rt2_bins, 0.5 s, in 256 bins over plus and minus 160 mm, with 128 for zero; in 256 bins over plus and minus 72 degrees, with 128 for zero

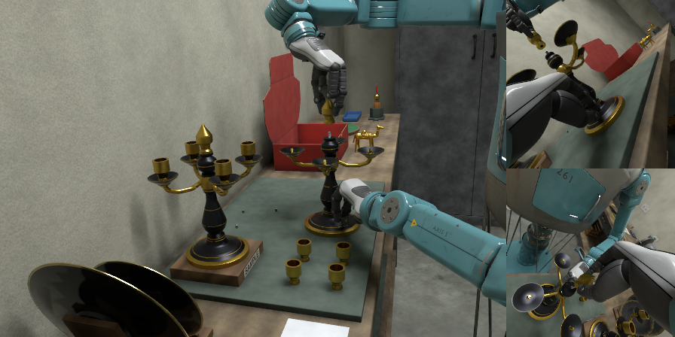R 435 -14 262, -1 3 -100, -76 65 2, 11, tips 16 29 124, 16 65 125, 6 45 63. L 404 20 48, 41 -49 -77, -49 59 -64, 0, tips 15 -40 124, 21 -51 125, 4 -49 125. Camera 288 810 408, 34 -89 -30, -94 -33 -8

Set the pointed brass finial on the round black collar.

0 128 128 118 130 129 128 255 128 128 128 128 128 128 128 128 128 128 128 128 128 128 128 255 128 128 128 128 129 128 128 128 128
